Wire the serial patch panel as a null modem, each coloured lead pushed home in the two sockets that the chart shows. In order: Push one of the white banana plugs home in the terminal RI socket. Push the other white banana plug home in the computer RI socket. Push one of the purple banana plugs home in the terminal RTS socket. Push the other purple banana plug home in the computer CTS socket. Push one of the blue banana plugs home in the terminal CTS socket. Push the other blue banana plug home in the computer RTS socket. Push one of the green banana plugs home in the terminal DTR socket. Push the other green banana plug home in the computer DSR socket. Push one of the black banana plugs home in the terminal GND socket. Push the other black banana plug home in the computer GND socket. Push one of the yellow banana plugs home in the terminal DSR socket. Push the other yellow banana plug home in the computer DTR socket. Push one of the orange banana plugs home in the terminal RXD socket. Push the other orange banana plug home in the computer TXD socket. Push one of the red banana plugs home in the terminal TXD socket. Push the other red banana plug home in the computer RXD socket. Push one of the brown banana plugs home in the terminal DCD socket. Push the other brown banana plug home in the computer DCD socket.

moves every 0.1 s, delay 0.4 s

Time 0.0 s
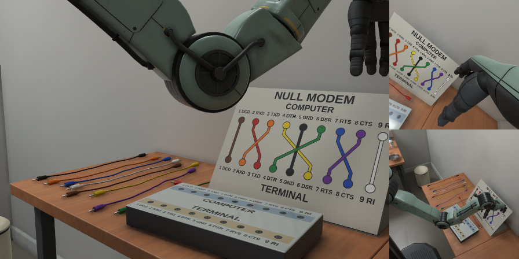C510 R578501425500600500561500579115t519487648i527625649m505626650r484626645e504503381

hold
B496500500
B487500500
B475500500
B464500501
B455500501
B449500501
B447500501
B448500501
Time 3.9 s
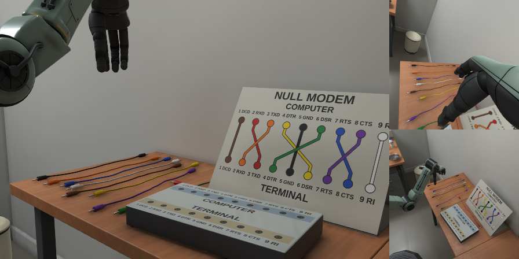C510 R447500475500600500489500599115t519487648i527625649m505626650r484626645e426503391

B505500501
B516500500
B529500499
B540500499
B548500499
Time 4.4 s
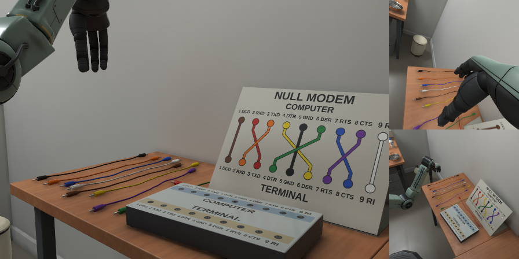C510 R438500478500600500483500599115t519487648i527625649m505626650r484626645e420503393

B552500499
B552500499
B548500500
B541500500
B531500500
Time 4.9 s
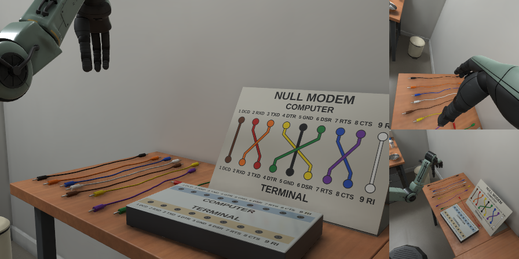C510 R434501498500600500483500599115t519487648i527625649m505626650r484626645e417503410

B519500500
R501498496
hold
hold
hold
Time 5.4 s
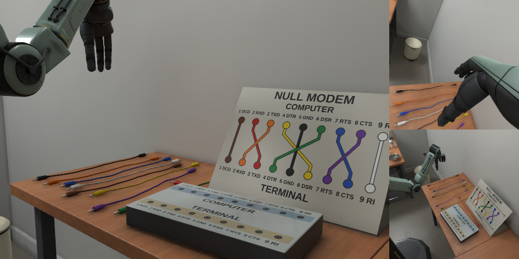C510 R431501521500600499483501599115t519487648i527625649m505626650r484626645e413503434

hold
hold
hold
hold
hold
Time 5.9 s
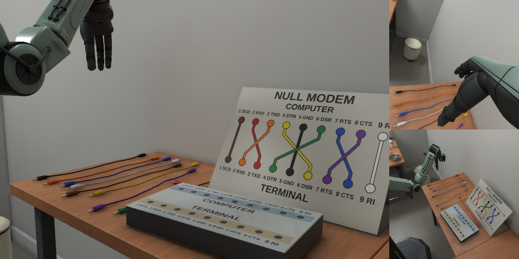C510 R431500520500600500483500599115t519487648i527625649m505626650r484626645e413503436

Ri498500500m500489500r500496501
Ri496500500m500459491r500473498
Ri494500499m501435465r501432476
Ri494500499m503441446r502429446
Rm501468454r503454439
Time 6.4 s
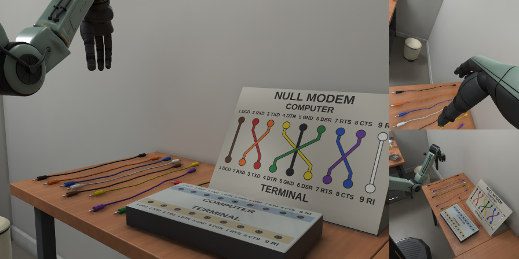C510 R431500520500600500483500599115t519487648i527625649m505626650r484626645e413503436

Rm501491473r502487457
Rm501499490r501499483
Rm500499495r500500495
hold
Rr500500499
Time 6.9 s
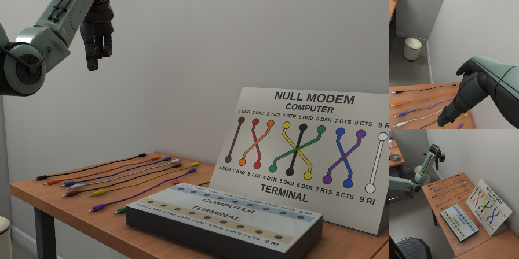C510 R431501520500600500483500599083t519487647i520625648m507553597r486548590e413503436

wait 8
R507505493499500498500t500501500i500496501
R516511484498499495500t500504501i500489502
R526517476496499493500t500507501i500486502
R533522469495499491500t500509501i500487501
R535524466494499489500t500511500i500489500
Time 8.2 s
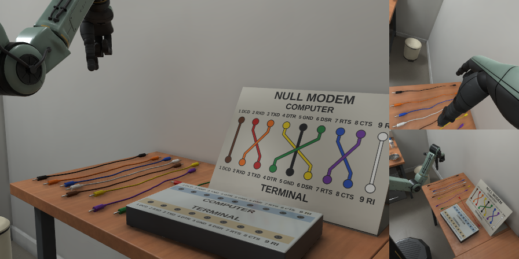C510 R431501520500600500483500599083t519487647i520625648m507552590r487548580e413503436

R537525465494499489500t500511500i500489498
R537525466494499489500t500511500i500489492
R536525466494499489500t500510499i501489486
R536525466494499489500t500510495i502491483
R537525465494499488500t500511487i502491488
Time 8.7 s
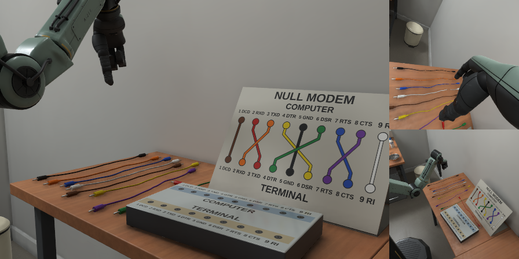C510 R446511506515599493482510598064t520497649i520608650m507552590r487548580e415509428

R537525465494499488500t502511482i502491494
R536525465494499489500t502509485i502490499
R537525465494499489500t501509492i501490500
R537526466494498488500t500509497i500495500
R535525467494498489500t500509499i500495500
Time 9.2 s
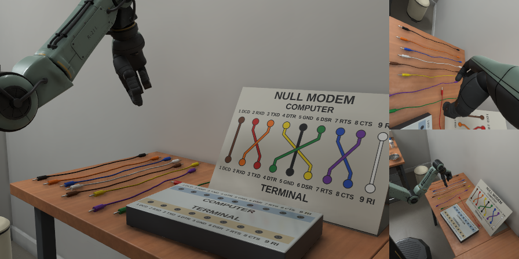C510 R468524486535592483484524596037t520515644i522590632m507552590r487548580e416517415

R531522470495499490500
R524516477496500492500t501506500
R515511485497500495500t500502500i500499499
R507506493499499497500t501502498i501494497m500500498r500500498
R502502499t500498500i500499500m500501500r500500499
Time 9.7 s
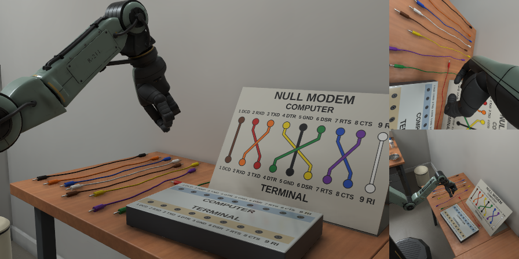C510 R489538466553581475487537592017t522529629i523579631m507552590r487548580e415523403

Rt500501500r500500501
Rt500501500i500500501r500500501
R498500501500500501500t500508498i501493497m500500498r500500498
R490500506499498505500t500502500i500500499m500500501r501500500
R479501512499495509500t500502500i500499500m501500500r501500500
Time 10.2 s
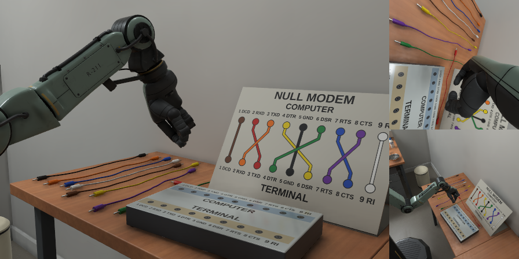C510 R497543459560575472490542590009t523534628i524573629m508552588r487548579e413526398

R468502520499493515500t500499502i499504502m500500502r500500502
R460503525499491519500t500500501
R455505529499490521500
R453507530499489522500
R453509530499489522500
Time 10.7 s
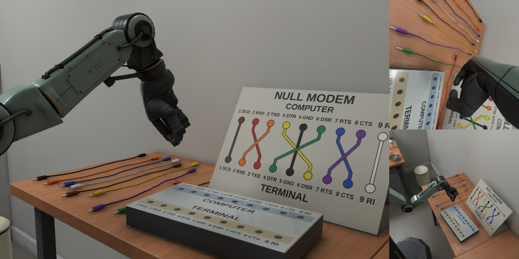C510 R492544462556579474484542589006t522538628i524573629m508553589r487548579e414525400

R453512529499490521500
R454516529499491520500
R454518529499491520500
R454520530500492519500
R456523529500492517500
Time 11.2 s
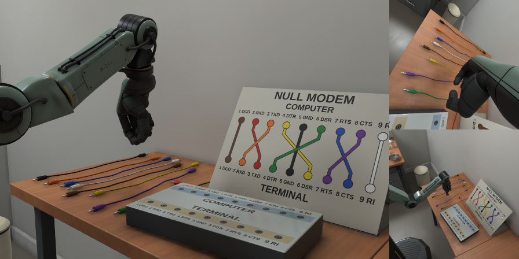C510 R467548477527594479452532582007t522538629i524575631m508553590r487548580e417519410

R462526524500493515500
R468527520500494514500
R476525516500495511500
R484520511501497508500
R491513506501499504500
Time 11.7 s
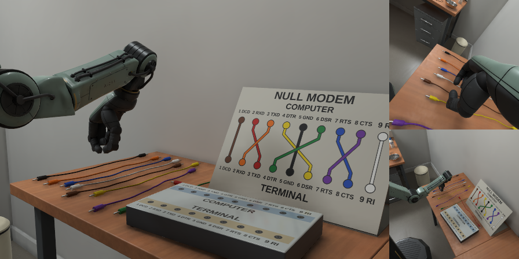C510 R440559494497598479431513571007t522538629i524575631m508553590r487548580e417514419

hold
hold
R495506492501501500500t500501500i500499500
R490513486502501500500
R490516484502501500500
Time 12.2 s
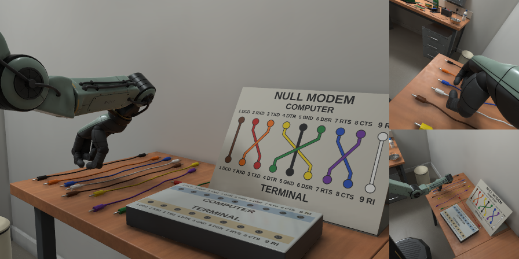C510 R428570501482596477424501565007t522538629i524575631m508553590r487548580e418508427

R491515487
R494515492
R498514497
R500508499500500500500
R500502500
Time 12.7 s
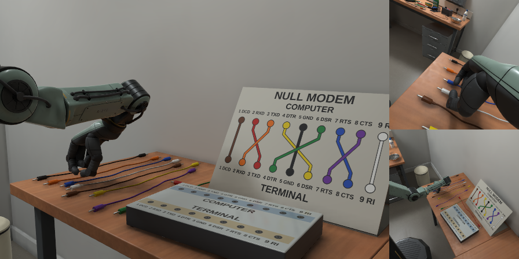C510 R424575497481596479425500566006t523539629i524574631m508553590r487548580e414515421

hold
Rt499501500i500498500
Rt500504500i501495500
hold
Rt500504500i500495500
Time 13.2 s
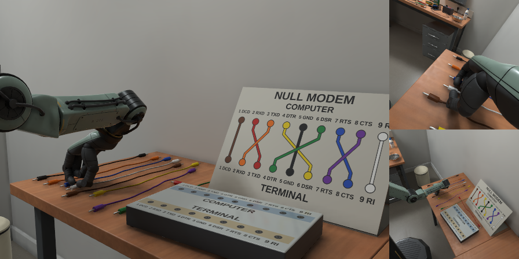C510 R423580494481596480425499566005t523539629i524574631m508553590r487548580e413516418

Rt500503500i500495500
Rt500503500i501495500
Rt500499499i500499499
R500501500t500502497i500498498m500500499r500500499
R501501499t500503497i500497498m500500496r500500496
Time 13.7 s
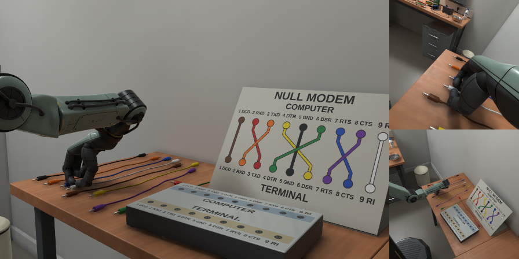C510 R423580494481596480425499566000t522542629i525569631m508552590r487548580e413516418

R506500495
R510500492r500500498
R507500494t500501500i500501500m500500502r500500502
R502501497500500500500t500498501r500500503
Rt500496501i499503501
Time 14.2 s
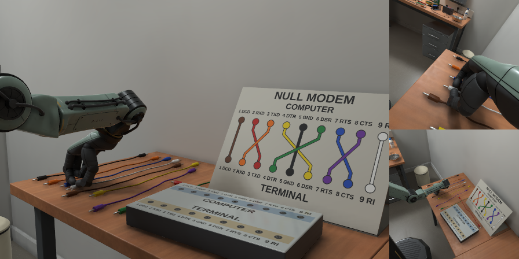C510 R423580494481596480425499566000t522543628i525567630m508553589r487548579e413517418

Ri499503501
Rt500497500i499504501m500500501
Rt500496500i499506501
Rt500498500i499506502
Ri499506502
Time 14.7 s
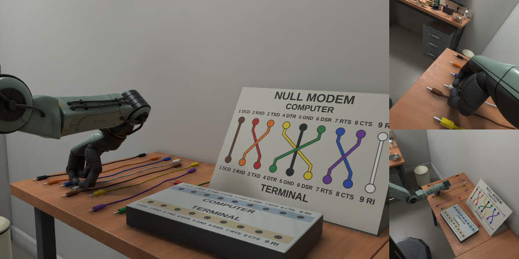C510 R426580492481596480425499566000t522543628i525566629m508552588r487548579e414517417

hold
Ri499504502
Ri499503502
hold
Ri500500501
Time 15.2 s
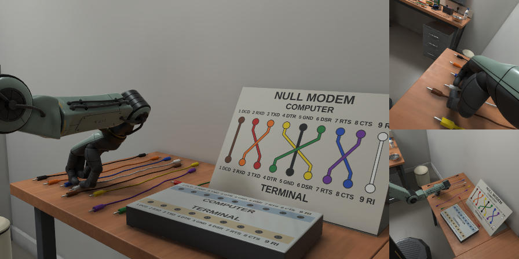C510 R426580492481596480425499566004t522539628i524571629m508552589r487548579e414517417

Ri500499500
R500500500
R500503501i500499499
R501506502
R500505501
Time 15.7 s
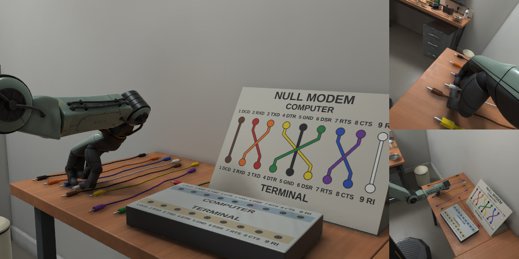C510 R426581492481596480425499566006t522539628i524575631m508552589r487548579e414517417

hold
R500500500
Rt500501500i500499500
Rt500504500i501495500
hold
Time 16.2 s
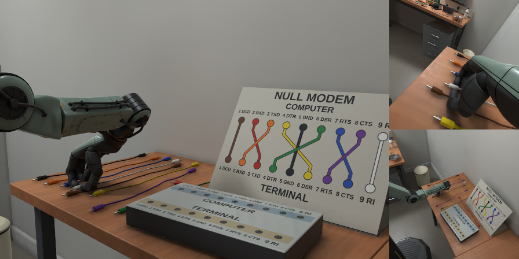C510 R426582492481596480425499566005t522539628i524574630m508552589r487548579e414516418

Ri501495500
Rt500503500i500495500
Rt500502499i500497499
Rt501509496i502491495m500500497r500500497
Rt502516492i503485491m500500496r500500496
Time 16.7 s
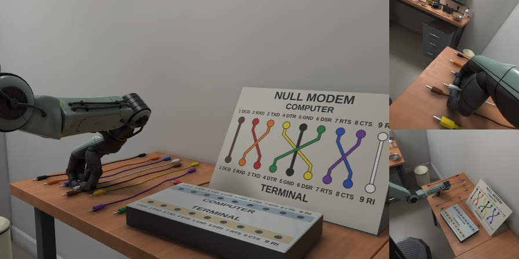C510 R426582492481596480425499566001t522541628i525570631m508552589r487548579e414516418

Rt502517491i503484490
Rm500500496r500500497
Rt502517491i501484491m500500496r500500497
Rr500500497
Rm500500496r500501497
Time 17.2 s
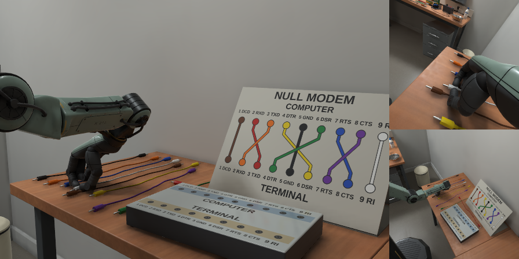C510 R426582492481596480425499566000t523543628i526567630m508553587r487549577e414516418

Rm500500496r500501497
R500499500500500499500
R500490498501502497500m500500497r500501497
R499479496503503494500
R499475491504503492500t502517491m500501498r500501498
